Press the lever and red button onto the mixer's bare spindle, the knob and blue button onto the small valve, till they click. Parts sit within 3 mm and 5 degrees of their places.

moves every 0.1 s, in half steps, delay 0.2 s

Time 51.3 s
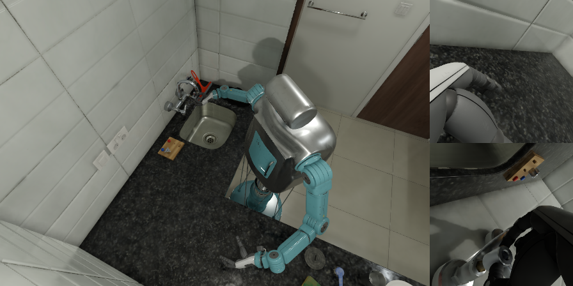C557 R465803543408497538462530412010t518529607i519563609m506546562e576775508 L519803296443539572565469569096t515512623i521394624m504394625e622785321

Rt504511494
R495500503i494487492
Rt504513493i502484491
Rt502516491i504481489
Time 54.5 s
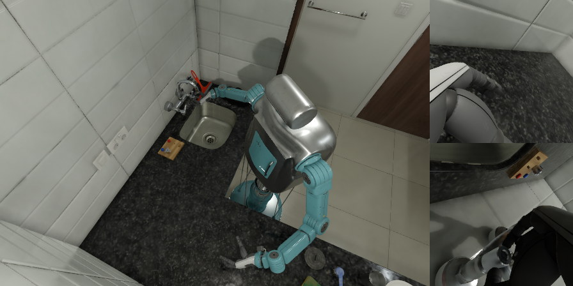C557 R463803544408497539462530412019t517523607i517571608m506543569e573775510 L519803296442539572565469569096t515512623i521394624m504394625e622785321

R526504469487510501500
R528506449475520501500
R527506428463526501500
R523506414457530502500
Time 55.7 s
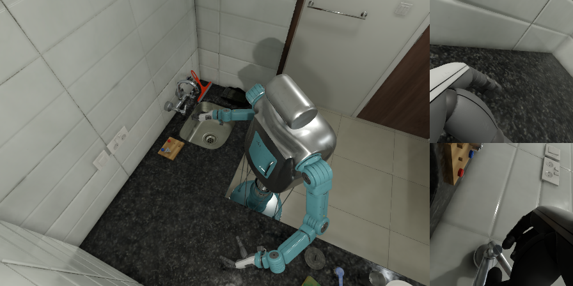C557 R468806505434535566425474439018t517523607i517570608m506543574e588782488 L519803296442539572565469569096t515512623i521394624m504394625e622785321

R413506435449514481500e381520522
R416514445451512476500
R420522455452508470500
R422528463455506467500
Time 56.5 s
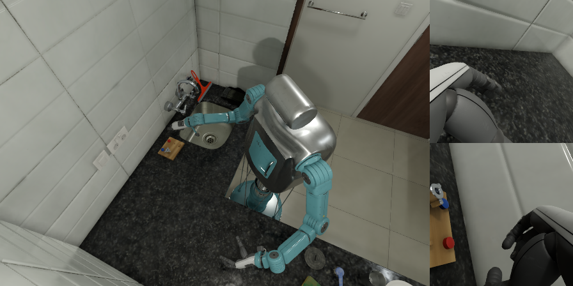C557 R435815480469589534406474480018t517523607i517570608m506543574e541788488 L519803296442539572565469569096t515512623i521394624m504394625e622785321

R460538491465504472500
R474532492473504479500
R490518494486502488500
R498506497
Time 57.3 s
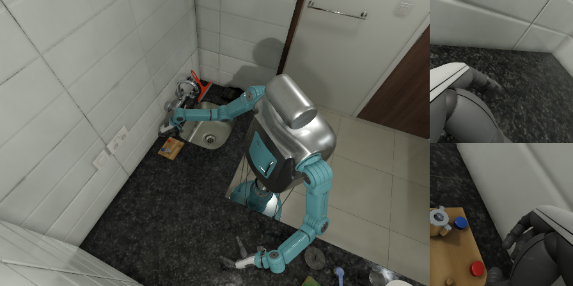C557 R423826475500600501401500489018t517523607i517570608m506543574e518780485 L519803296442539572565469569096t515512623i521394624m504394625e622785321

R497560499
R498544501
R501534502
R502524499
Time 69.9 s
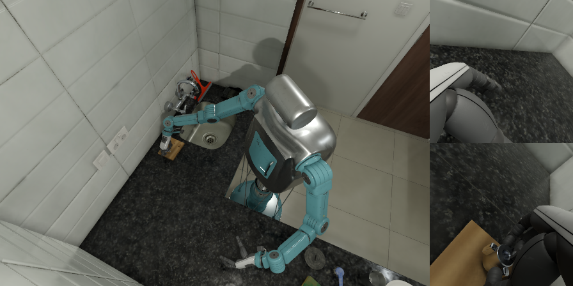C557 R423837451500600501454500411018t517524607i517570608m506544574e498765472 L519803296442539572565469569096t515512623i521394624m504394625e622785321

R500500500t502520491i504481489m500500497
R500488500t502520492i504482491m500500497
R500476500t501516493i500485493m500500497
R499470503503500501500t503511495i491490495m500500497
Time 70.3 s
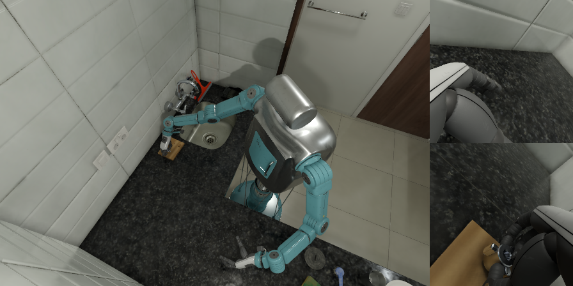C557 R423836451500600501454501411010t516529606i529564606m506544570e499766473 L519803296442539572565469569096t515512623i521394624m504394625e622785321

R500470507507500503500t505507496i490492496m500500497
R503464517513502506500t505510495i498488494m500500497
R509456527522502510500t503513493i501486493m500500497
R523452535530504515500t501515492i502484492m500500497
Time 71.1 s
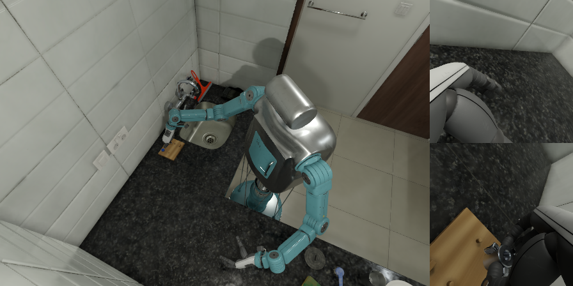C557 R430819463484594531448519417011t519529606i520566607m506544563e516778486 L519803296442539572565469569096t515512623i521394624m504394625e622785321

R578468568540510537500e611524550
R578474577542512540500
R578482584541512541500
R580492588541512538500
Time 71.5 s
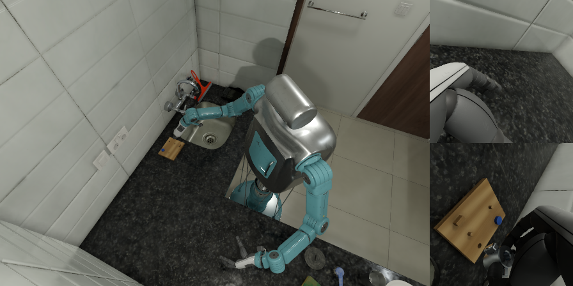C557 R445812479465574558435526428012t519529606i517566607m506545563e539783498 L519803296442539572565469569096t515512623i521394624m504394625e622785321

R582500591545510536500
R585508592546506531500
R587510592547500524500
R582504595549494515500
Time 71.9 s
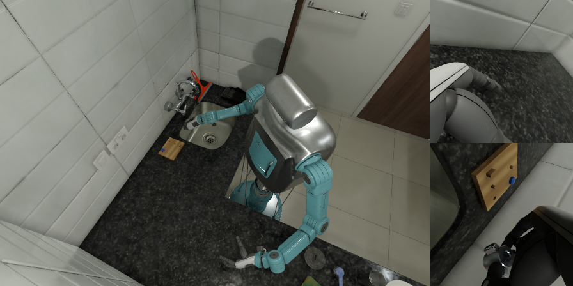C557 R460810497455545577425526440012t519529606i517566607m506545563e560782503 L519803296442539572565469569096t515512623i521394624m504394625e622785321

R576498601550488510500
R567496609550484503500
R558494614548480495500
R544494621546476487500
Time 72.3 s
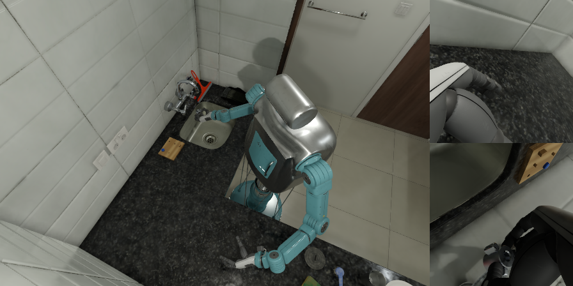C557 R476809518446512583425538446012t519529606i517566607m506545563e585775503 L519803296442539572565469569096t515512623i521394624m504394625e622785321

R532496625543472482500
R520496628538470478500t501523488i505478488
R508496628533468473500t501519491i504481491m500501499
R492492623528466469500t500515493i503485493m500501498
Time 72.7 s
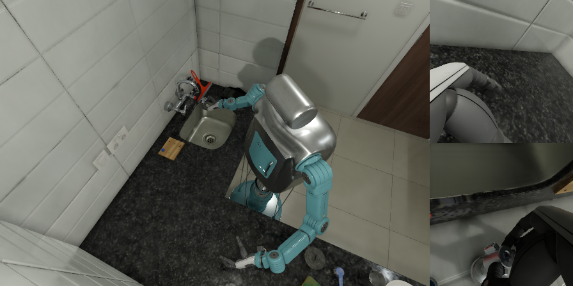C557 R484807544431492572440562449012t519529606i517566607m506545563e595764509 L519803296442539572565469569096t515512623i521394624m504394625e622785321

R479488617526466469500t500513494i502487493
R472486591520470472500t501515493i500485492m500499500
R477488560514476480500t502518491i502483490
R487492529507486489500t502520490i503481489m500500501
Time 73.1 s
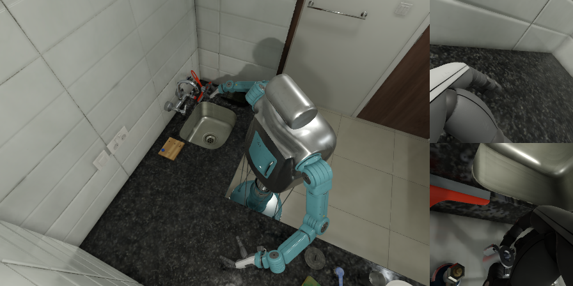C557 R481805569414495550468583453012t518529607i518566608m506546561e587758519 L519803296442539572565469569096t515512623i521394624m504394625e622785321

Rt501516492i501484491
Rt501512495i501488494
hold
hold
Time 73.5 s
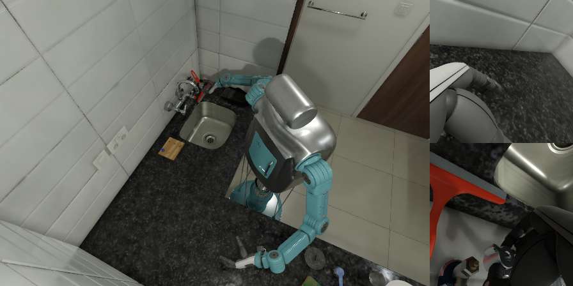C557 R478804574409499542478587455012t518529607i517565608m506545562e580755525 L519803296442539572565469569096t515512623i521394624m504394625e622785321

hold
R486508515503496501500
R475512529508490502500
R473508525
R479502515
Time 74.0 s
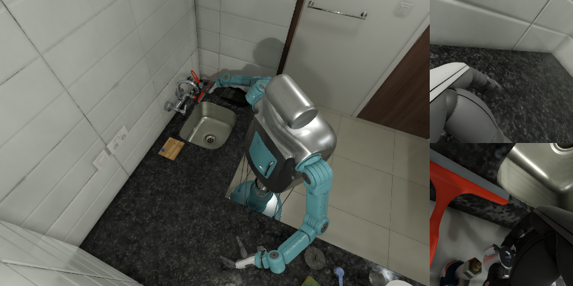C557 R476805576409498540479587456012t518528607i517565608m506546562e578756525 L520803296442539572565469569096t515512623i521394624m504394625e622785321

R480500510m500500501
R477500509
R485500506
R495500503
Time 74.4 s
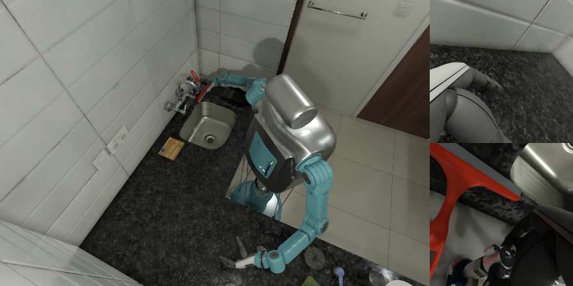C557 R471806579408497538479588457012t518528607i517565608m506546562e570759525 L519803296442539572565469569096t515512623i521394624m504394625e622785321

Rt501515494i503486493
Rt501517492i503484491
R495500503t502521490i504481489
R490500506t502523488i504479487
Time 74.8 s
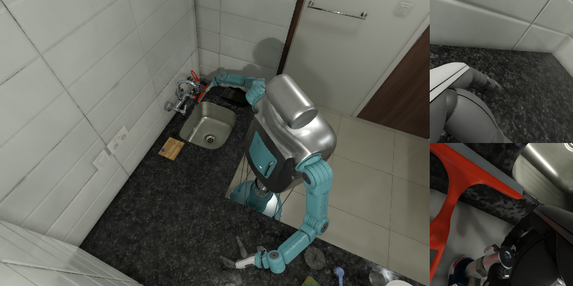C557 R470806580408497538479588457012t518528607i518565608m506546563e568759525 L520803296442539572565469569096t515512623i521394624m504394625e622785321

R482500508t503525487i505477486
R477500512
R471500515
hold
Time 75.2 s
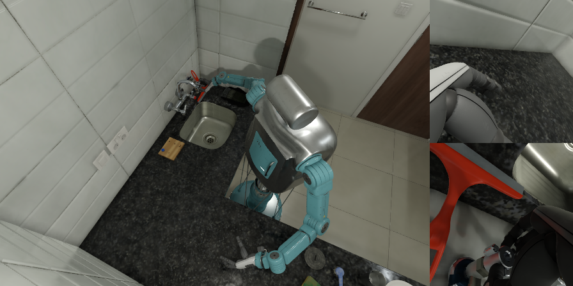C557 R470806580408497538480588457012t517528606i518565607m506546563e567759526 L520803296442539572565469569096t515512623i521394624m504394625e622785321

hold
R483502510
R491502505
R501500502
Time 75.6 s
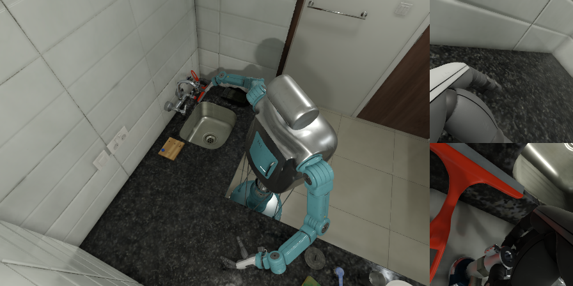C557 R470806580408498538480588457013t517528606i518565607m506546563e566759526 L520803295442539572565469569096t515512623i521394624m504394625e622785321

R506500499
hold
R503500498t503523487i504479487
Rt503521489i504480489
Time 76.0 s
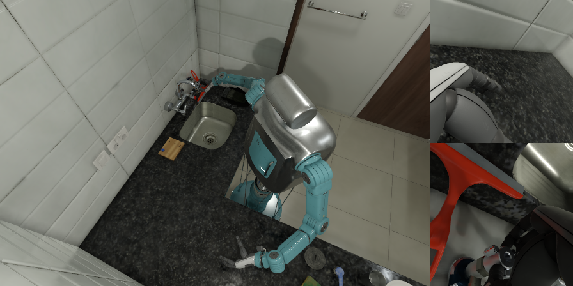C557 R470806580408497538479588457012t517528607i518565608m506546563e568759525 L519803296442539572565469569096t515512623i521394624m504394625e622785321

Ri504480488
R504502500500498500500t501518491i502483491
R502500499t502506497i502494497
Rt501500500i501500500
Rt501498500i501501500
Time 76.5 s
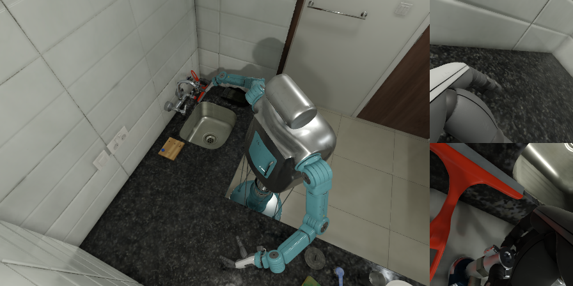C557 R470806580407497538480588457012t516528607i517565608m506546563e568759525 L519803296442539572565469569096t515512623i521394624m504394625e622785321

Rt500498500i500502500
R500502500t500497500i500503500
Rt499494500i499506499m500499502
Rt499494500i499506499m500499505
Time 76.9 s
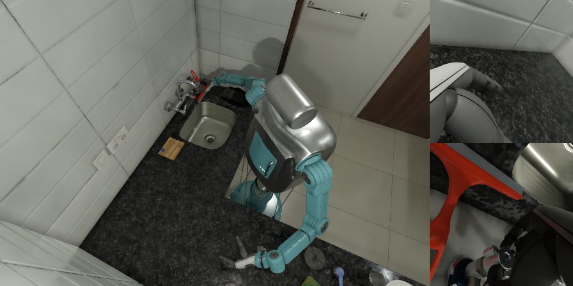C557 R471806580407497538480588457015t517526607i518567608m506546563e568759525 L519803296442539572565469569096t515512623i521394624m504394625e622785321

Rt499496499m500500506
R508500498i499502500m500500506
R518500492m500500505
R525500487498502501500m500499505
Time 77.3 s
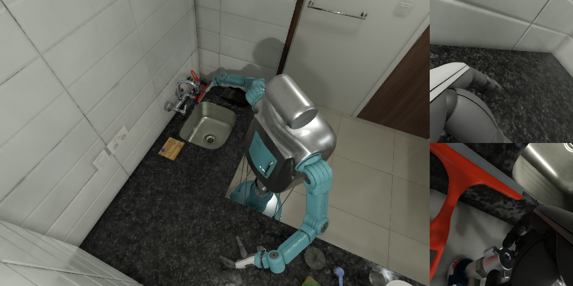C557 R471806580407497538480588457023t516521607i517573608m506545568e568759525 L519803296442539572565469569096t515512623i521394624m504394625e622785321

R528500484497504502500
R530502464489508509500
R533506438477516516500
R531508412467524522500
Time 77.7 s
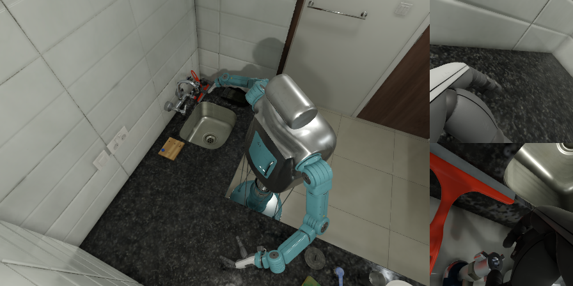C557 R477806575409496541476586454023t516521606i517573608m506544574e577759523 L519803296442539572565469569096t515512623i521394624m504394625e622785321

R526506391462528527500
R515504380459530529500
R502504378457530530500
R487502380456528528500
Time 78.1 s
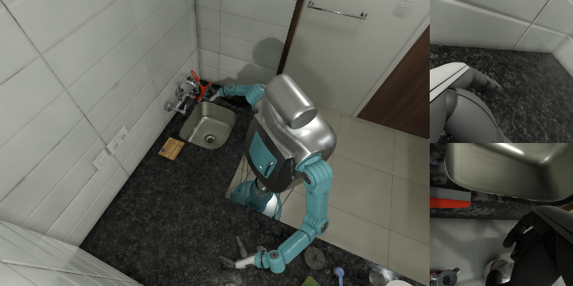C557 R483808554420495560451565441023t516521606i517573608m506544574e592765510 L519803296442539572565469569096t515512623i521394624m504394625e622785321

R474498383455528527500
R463496387454528525500
R456496391453528523500
R447494394451528520500
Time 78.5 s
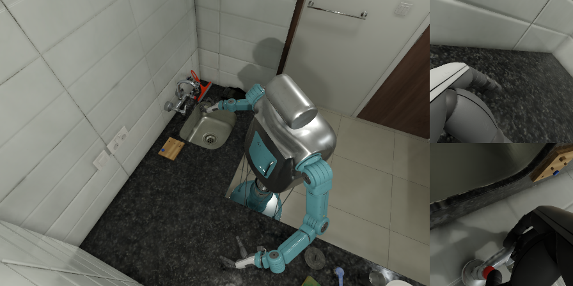C557 R481808533434502575431536438023t516521606i516573608m506544574e595771500 L519803296442539572565469569096t515512623i521394624m504394625e622785321

R437492398449526516500e441550459
R426488399449524512500e420540491
R418484405449522507500e401532514
R414484409448518503500e389532501
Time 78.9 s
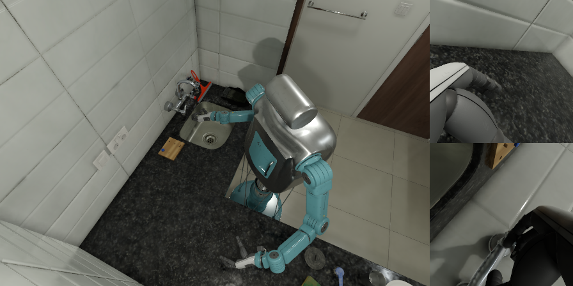C557 R469807510449524583416504447023t516521606i516573608m506544574e587782488 L519803296442539572565469569096t515512623i521394624m504394625e622785321

R413486412445514498500
R411492413445512493500
R410498414444508489500
R406508421442508485500
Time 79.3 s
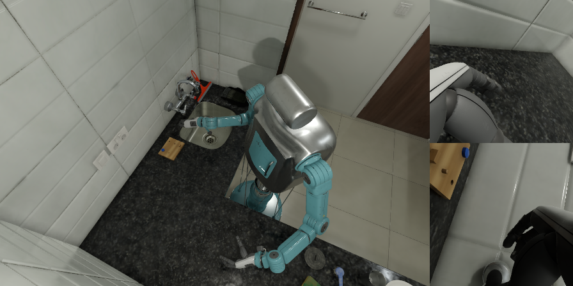C557 R449805487461559571409484463023t516521606i516573608m506544574e558791483 L519803296442539572565469569096t515512623i521394624m504394625e622785321

R404518429443506483500
R407528437444506480500
R409538445446508476500
R418548451447510473500
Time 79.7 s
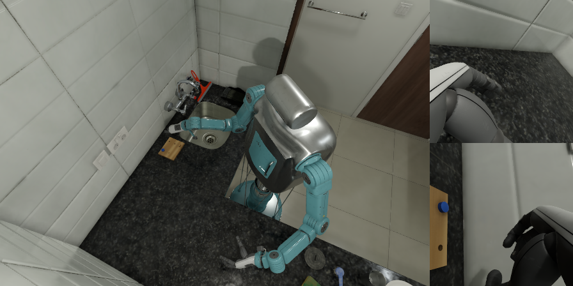C557 R430810470474587542405484475023t516521606i516573608m506544574e533790471 L519803296442539572565469569096t515512623i521394624m504394625e622785321

R426558458448510475500
R444558468456510477500
R466550478466508483500
R484532489479506489500
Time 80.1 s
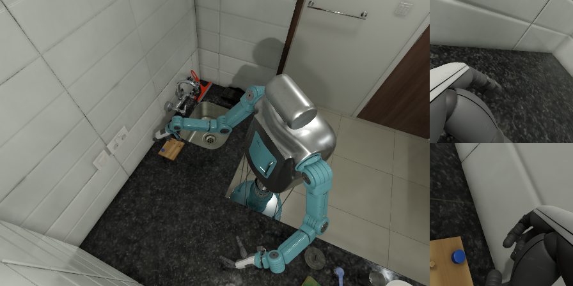C557 R416821460493599512401495485023t516521606i516573608m506544574e516782465 L519803296442539572565469569096t515512623i521394624m504394625e622785321

R493514497
hold
hold
hold
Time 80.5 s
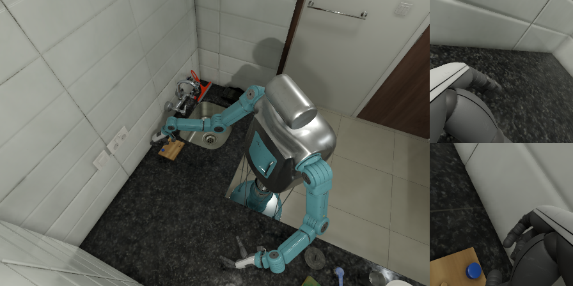C557 R413826457500600500401500489023t516521606i516573608m506544574e508776463 L519803296442539572565469569096t515512623i521394624m504394625e622785321

hold
R505532497t500503500i500497500
R510560494i500497499
R509562495t501512497i502489496m500500498
R501546497499500503500t500502500i500498500m500500501
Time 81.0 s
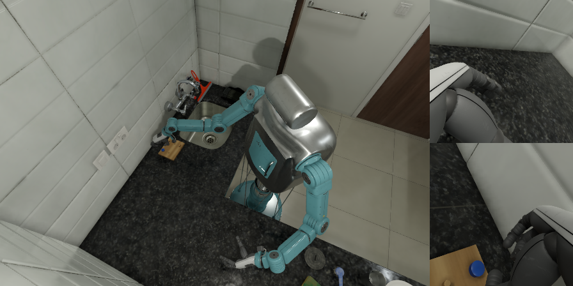C557 R414833456501600500401501489020t516522606i517571608m506544574e509777463 L519803296442539572565469569096t515512623i521394624m504394625e622785321

R499532498t501506498i501493498m500500499
R500522500t500496501i499503502m500500501
R500512500t500497501m500500501
hold
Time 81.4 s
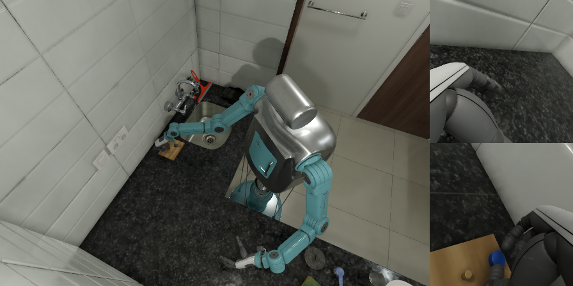C557 R414840456500600500401499489011t517528605i518565606m506544573e508777463 L519803296442539572565469569096t515512623i521394624m504394625e622785321

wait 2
Rt500502500i500497500
Rt501505500i501495500
R500498500
Ri501495500
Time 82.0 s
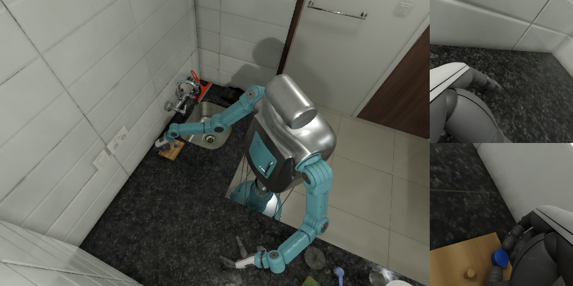C557 R414841456499600500401499489016t517525606i517568607m506544574e508776463 L519803296442539572565469569096t515512623i521394624m504394625e622785321

Rt500502500i500495500
Rt500498500i499500500
Rt500508496i501491495m500500498
Rt502519490i504483489m500500497
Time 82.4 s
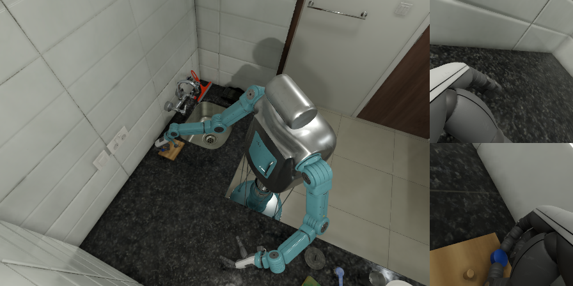C557 R414841456499600500401499489009t518529607i518563608m506544574e508777463 L519803296442539572565469569096t515512623i521394624m504394625e622785321

R500498500t503526485i505477484m500500497
R500488500t503525486m500500497
R501476502t504527484i506475483m500500497
R502466508504498502500m500500497
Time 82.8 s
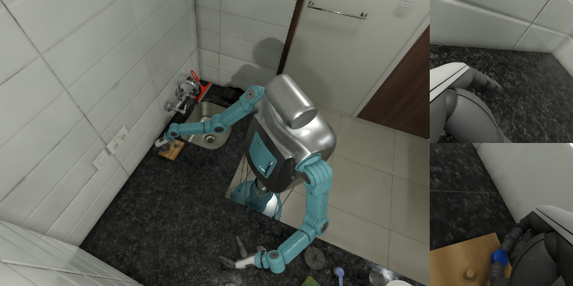C557 R414840456499600500401499489008t517530606i518562607m506544572e508777463 L519803296442539572565469569096t515512623i521394624m504394625e622785321

R506460515510498506500i506474482m500500497
R520446525518496510500i506474481m500500497
R534430533525494515500
R553428543532496518500t502527482m500500497
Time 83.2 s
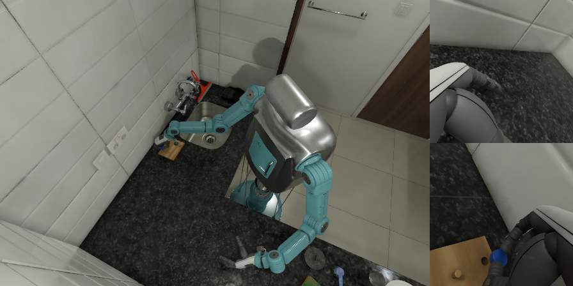C557 R415834458497600503401498488007t519531607i518562608m506544568e511779464 L519803296442539572565469569096t515512623i521394624m504394625e622785321

R570434547536498521500e589540547
R584448552538500524500e603536553
R594460556540500525500m500501498
R598470563541502527500e623520543
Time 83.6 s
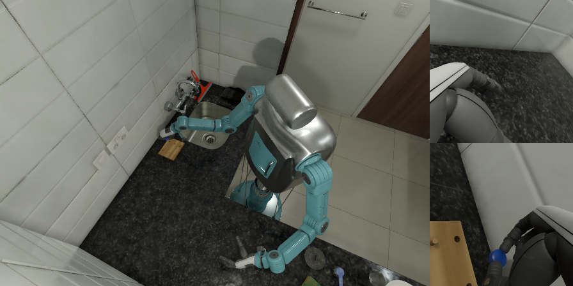C557 R425819467483596524402487483007t519530607i518562608m506544565e526787470 L519803296442539572565469569096t515512623i521394624m504394625e622785321

R596478568541502527500e624504557
R592486573542500524500e624492557
R591490579544496523500e621480551
R588496582543492518500e618466553
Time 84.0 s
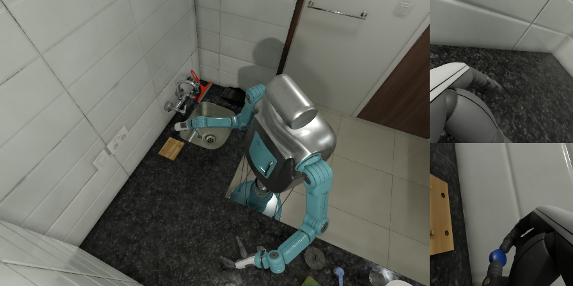C557 R444811482466579550406473478008t519531608i518562608m506545563e552791481 L519803296442539572565469569096t515512623i521394624m504394625e622785321

R585498584544490516500e612460536
R582502586543488509500e606462509
R581506589540486504500
R576506597542480501500
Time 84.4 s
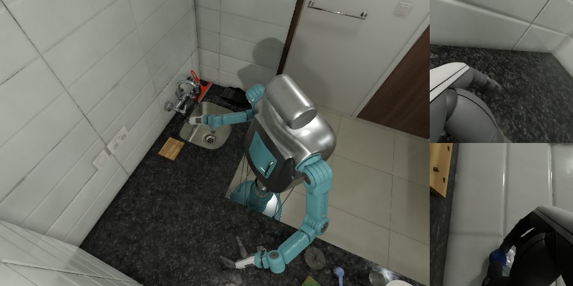C557 R462808500452554569412468464008t519531608i518562608m506545563e577785492 L519803296442539572565469569096t515512623i521394624m504394625e622785321

R569502601543476498500
R561504603543472491500
R555508605545470485500e504508472
R544504609546470487500e487502517
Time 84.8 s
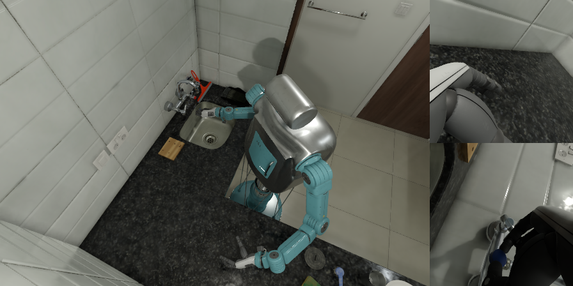C557 R478808521441531575419481444008t519531608i518562608m506545563e594779488 L519803296442539572565469569096t515512623i521394624m504394625e622785321

R531498614544468488500e476494554
R517494618544468488500
R504492616544466488500
R487492612542466489500
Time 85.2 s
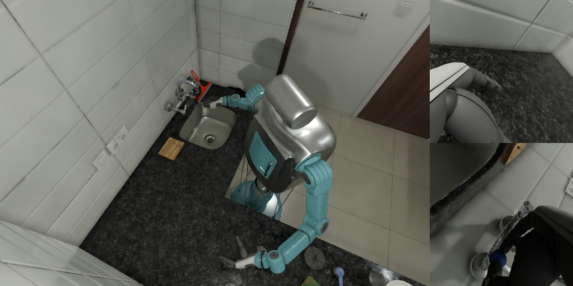C557 R487808547425512565437514424008t519531608i518562608m506545563e590779494 L519803296442539572565469569096t515512623i521394624m504394625e622785321

R475492603540470488500
R473494579531478489500t501527481
R478496553523486491500
R489498525512494493500
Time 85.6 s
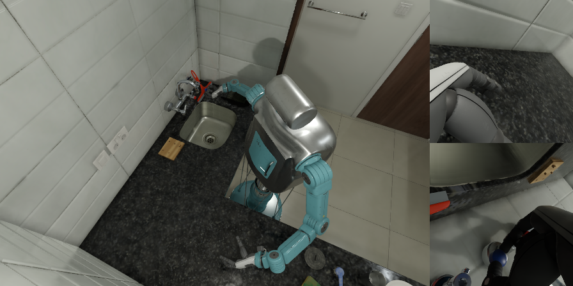C557 R483805570412500547458542420008t519531608i518562608m506545563e574772513 L519803296443539572565469569096t515512623i521394624m504394625e622785321

R498500508
hold
R500502500500500500500
hold
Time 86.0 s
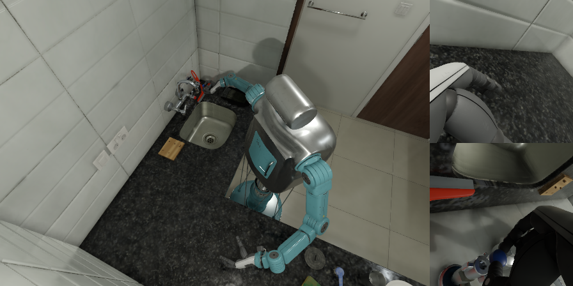C557 R481805574409500542463550422008t519531607i518562609m506545563e571770516 L519803296442539572565469569096t515512623i521394624m504394625e622785321

R500500500
R498500501
R486500508501504502500
R473500514500506504500
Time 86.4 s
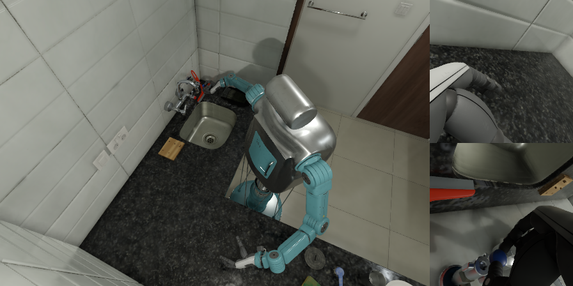C557 R481805574409500542463550421008t519531607i518562609m506545563e571770516 L519803296442539572565469569096t515512623i521394624m504394625e622785321

R473500514
R480502510500502500500
R485500506
R487500505
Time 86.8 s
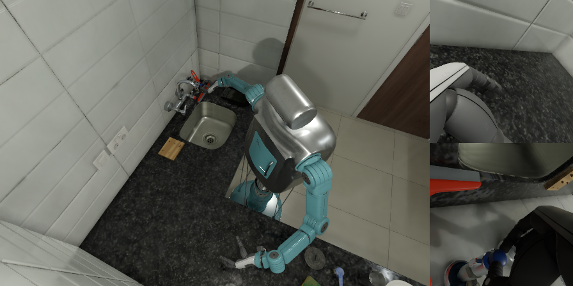C557 R476805577411498545460549423008t519531607i518562609m506545563e565770517 L519803296442539572565469569096t515512623i521394624m504394625e622785321

hold
hold
hold
R491500505
R483500507
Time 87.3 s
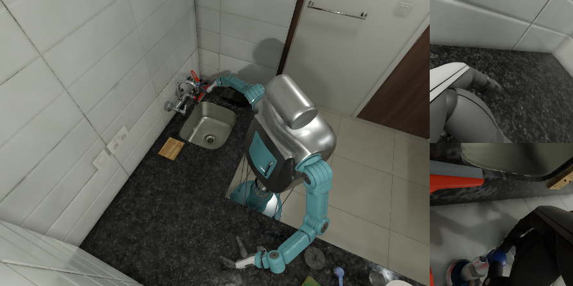C557 R474805578411498545460550423008t519531607i518562609m506545563e564769518 L519803296442539572565469569096t515512623i521394624m504394625e622785321

R478498511t501526482i506474480
R475498513
R475498513t503526483i506474481
hold
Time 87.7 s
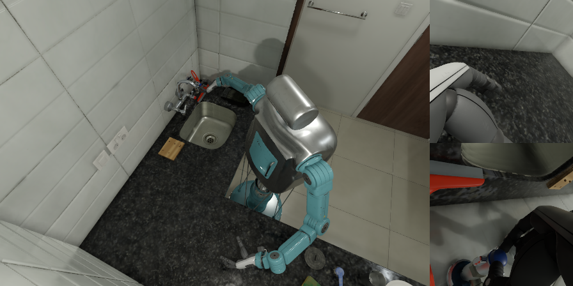C557 R474805578411499545460549423008t518531607i518563608m506545563e563769519 L520803296442539572565469569096t515512623i521394624m504394625e622785321

R485498506
R492498502
R500498500
R505498497501500502500
